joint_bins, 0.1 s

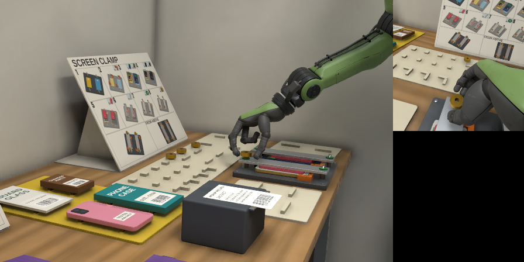R joints -30 26 95 -24 69, 332 -314 52, 27 31 -91, 77 -63 2, 37, tips 15 20 125, 23 73 125, 6 73 125, -10 41 66. Torso joints 903. Base. Camera 725 816 345, -22 -95 -20, -97 22 4

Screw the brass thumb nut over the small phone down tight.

130 126 132 117 113 100 128 128 128 128 128 128 128 128 128 128 128 128 128 128 128 128
